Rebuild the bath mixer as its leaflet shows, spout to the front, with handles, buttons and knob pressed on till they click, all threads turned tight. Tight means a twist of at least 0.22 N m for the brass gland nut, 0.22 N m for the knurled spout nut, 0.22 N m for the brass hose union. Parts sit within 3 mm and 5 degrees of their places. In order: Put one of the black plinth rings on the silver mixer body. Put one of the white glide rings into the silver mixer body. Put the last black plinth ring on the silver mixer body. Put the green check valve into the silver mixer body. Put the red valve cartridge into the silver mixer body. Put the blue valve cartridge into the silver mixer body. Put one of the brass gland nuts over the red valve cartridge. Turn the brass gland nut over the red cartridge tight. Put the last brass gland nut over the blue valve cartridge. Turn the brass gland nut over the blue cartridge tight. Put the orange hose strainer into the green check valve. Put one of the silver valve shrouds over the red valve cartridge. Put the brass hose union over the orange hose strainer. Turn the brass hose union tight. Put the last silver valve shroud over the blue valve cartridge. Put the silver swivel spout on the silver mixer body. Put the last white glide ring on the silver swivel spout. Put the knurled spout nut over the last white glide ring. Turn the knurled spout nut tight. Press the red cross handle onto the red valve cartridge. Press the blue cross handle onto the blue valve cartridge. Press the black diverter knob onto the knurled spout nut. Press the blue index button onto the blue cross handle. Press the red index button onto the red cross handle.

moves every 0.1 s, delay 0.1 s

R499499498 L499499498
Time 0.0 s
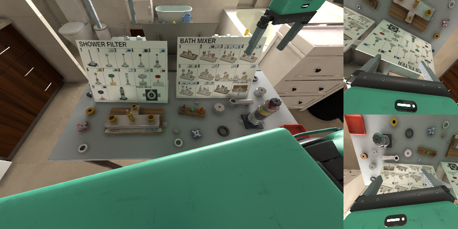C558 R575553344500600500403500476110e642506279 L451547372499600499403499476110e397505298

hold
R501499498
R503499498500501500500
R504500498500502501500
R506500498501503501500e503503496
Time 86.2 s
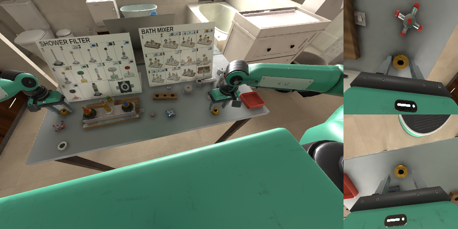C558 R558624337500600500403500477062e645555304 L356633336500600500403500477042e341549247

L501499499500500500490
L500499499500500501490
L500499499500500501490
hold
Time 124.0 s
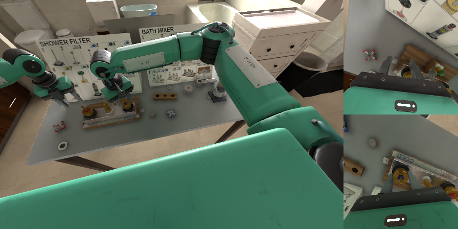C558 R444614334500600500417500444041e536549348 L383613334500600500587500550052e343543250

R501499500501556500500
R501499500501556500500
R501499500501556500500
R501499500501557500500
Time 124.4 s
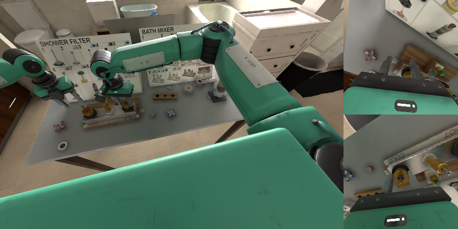C558 R444614334500600500401500512041e536549348 L383613334500600500587500550052e343543250

R501499500501557500500e498494499
R501499500501556500500
R501499500501556500500
R501499500501556500500
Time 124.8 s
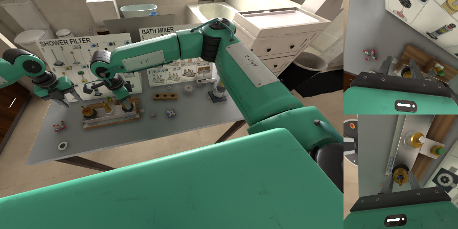C558 R444614334500600500442500582041e535547348 L383613334500600500587500550052e343543251

R501499500501556500500
R501499500501557500500
R501499500501556500500
R501499500502557500500
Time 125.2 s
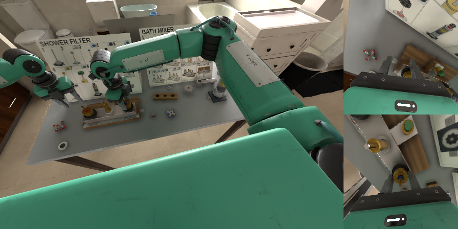C558 R444614334500600499531501595041e535545348 L383613334500600500587500550052e343543251

R501499500502556500500e496491498
R501499500501556500500
R501499500501557499500
R501499500501557499500
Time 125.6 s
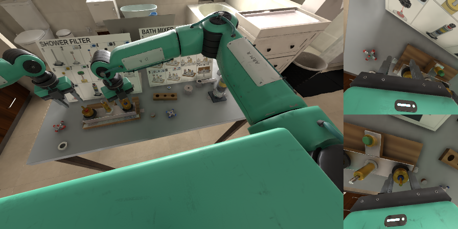C558 R444614334499600499591501542041e535542347 L383613334500600500587500550052e343543251

R501498500501557500500
R501498500501556499500
R501498500501556499500
R501498500501553500500
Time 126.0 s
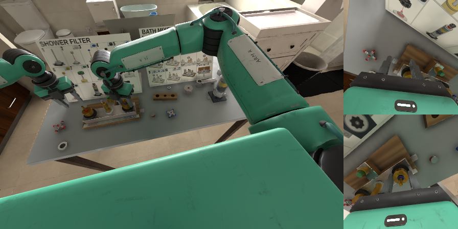C558 R444614334500600500592500462041e535540347 L383613334500600500587500550052e343543251

R501498500501533500500
R501498500501513500500
hold
hold
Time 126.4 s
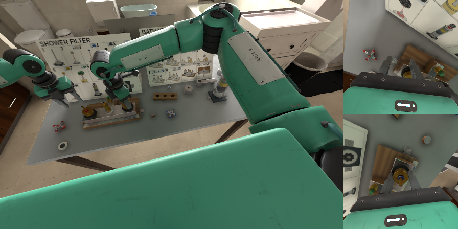C558 R444614334500600500570500428041e534539347 L383613334500600500587500550052e343543251

R501499500500478500510
R501499500500456500509
R501499500500446500500
R501499499500447500500
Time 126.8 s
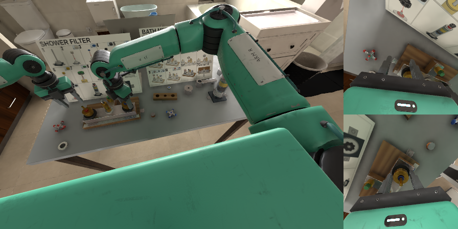C558 R444614335500600500588500453051e535540347 L383613334500600500587500550052e343543251

R501499499500447500500
R501499499500447500500
R501499499500447500500
R501499499500447500500
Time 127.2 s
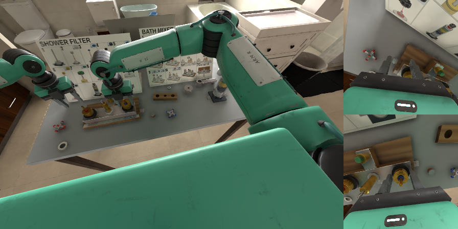C558 R444614335500600500592500538050e535544347 L383613334500600500587500550052e343543250

R502499499500447500500
R502499499500446500500e499502500
R501499499500447500500
R501499499500447500500
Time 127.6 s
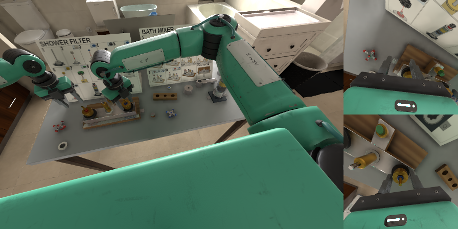C558 R444614334500600500538500592050e535545348 L383613334500600500587500550052e343543250

R501500499499447500500
R501500499499447500500
R501499499500446500500
R501499499500446500500
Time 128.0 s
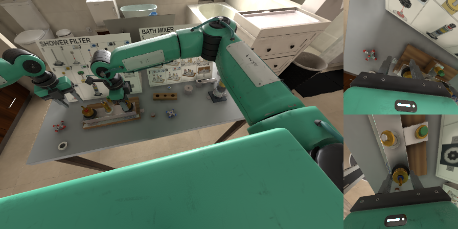C558 R444614334500600500472500596050e536546348 L383613334500600500587500550052e343543250

R501499499500447500500
R501499500500447500500
R502499500500447500500
R502499499500447500500
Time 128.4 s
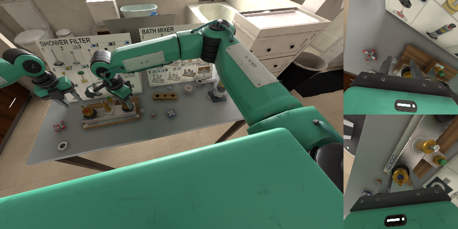C558 R444614335500600500408500539050e536549348 L383613334500600500587500550052e343543250

R501499499500447500500
R501499499500446499500
R501499499500447499500
R501499499499447500500
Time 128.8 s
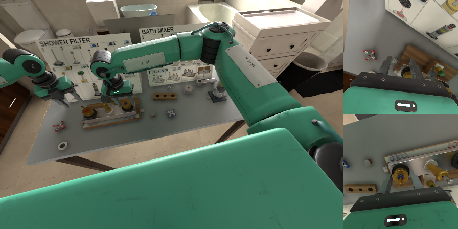C558 R444614334500600500407500462050e536550348 L383613334500600500587500550052e343543250

R501499499499447500500
R501499500500450500500e499501500
R501499499500469500500 Le501500503
R501500499500488500500e497498499
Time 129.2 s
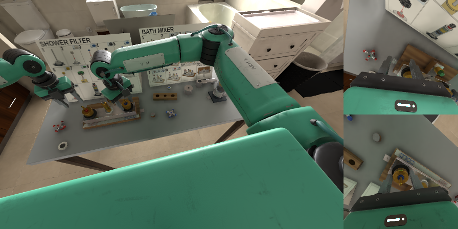C558 R444615335500600500456500410050e536552348 L383614334500600500587500550052e343543251

hold
R501497500501500500460
R502499499500501500460
R502499499500501500460
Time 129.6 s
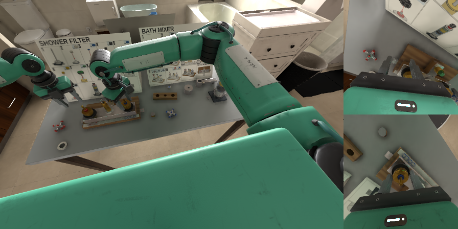C558 R444614334500600500460500408041e536549348 L383612334500600500587500550052e344543250

R502499499500500500490
R502499499500503500490
R502499499500522500490
R502499499500542500500
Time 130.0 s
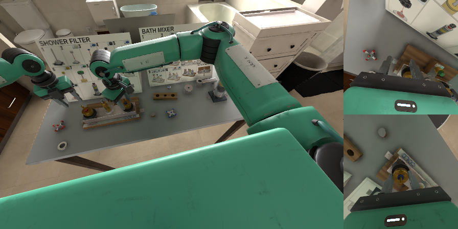C558 R444614334500600500455500411041e536549348 L383613334500600500587500550052e344543250

R501499499500551501500
R501499499501554501500
R501499499501554500500
R501499499500554500500
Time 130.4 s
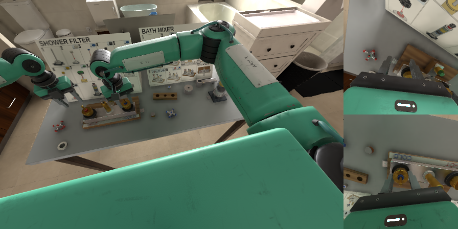C558 R444614334500600500406500465041e536548348 L383613334500600500587500550052e343543250

R501499499500553500500
R501499499501554500500
R501499499501553500500
R501499499501553500500
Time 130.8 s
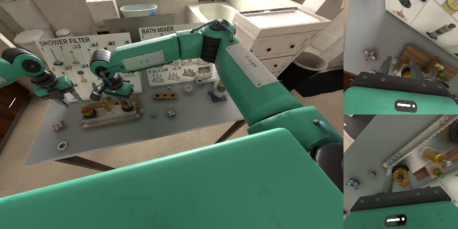C558 R444614334500600500405500533041e536548348 L383613334500600500587500550052e343543250

R501499499501553501500
R501499499501553501500
R500499499501553501500
R500499499501553501500
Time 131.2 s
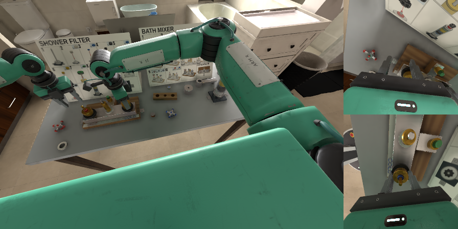C558 R444614334500600500464501593041e535546348 L383613334500600500587500550052e343543250

R500499500501554500500
R500499500501553500500e498494499
R500499500502553500500
R500499500502553500500
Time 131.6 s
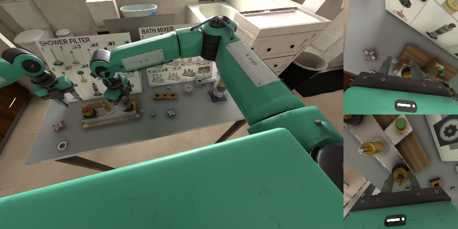C558 R444614334500600499541501591041e535545348 L383613334500600500587500550052e343543251

R500499500502554500500
R501499500502553500500
R501499500502554500500
R501499501501554500500
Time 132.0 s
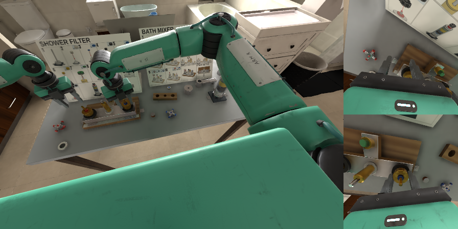C558 R444614334500600499589501545041e535544348 L383613334500600500587500550052e343543251

R501499501501553500500
R501499501501553500500
R501499501501554500500e496492498
R501499501501550500500
